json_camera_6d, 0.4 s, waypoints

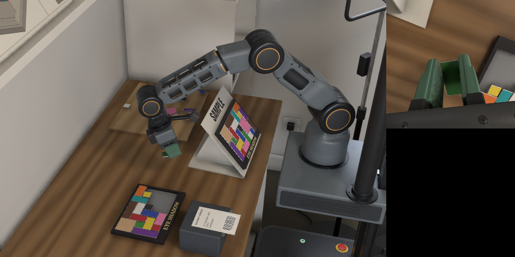R -60 62 1663, 32 73 60, 23 56 -80, 22. Base. Camera 1111, 1 -82 -57
{"arm": {"position": [-0.060, 0.062, 1.663], "rotation": [0.918, -0.396, -0.015, 0.227, 0.559, -0.798], "gripper": 0.022}, "base": [0.000, 0.000, 0.000]}

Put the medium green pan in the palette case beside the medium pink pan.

{"arm": {"position": [-0.076, 0.150, 1.585], "rotation": [0.935, -0.194, -0.298, -0.144, 0.561, -0.815], "gripper": 0.000}, "base": [0.000, 0.000, 0.000]}
